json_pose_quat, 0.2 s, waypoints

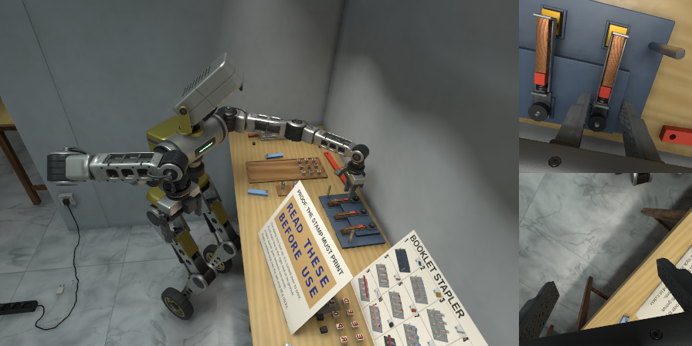R 317 -340 328, 0 0 -100, 0 100 0, 110. L 608 349 85, 0 0 -100, -67 75 0, 35. Base. Camera 804 -753 1009, -40 67 -63, 84 54 4
{"right": {"position": [0.317, -0.340, 0.328], "rotation": [0.000, 0.000, -1.000, 0.000], "gripper": 0.110}, "left": {"position": [0.608, 0.349, 0.085], "rotation": [0.000, 0.356, -0.935, 0.001], "gripper": 0.035}, "base": [0.000, 0.000, 0.000]}

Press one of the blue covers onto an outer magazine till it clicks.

{"left": {"position": [0.594, 0.353, 0.104], "rotation": [0.002, 0.356, -0.934, 0.002]}}
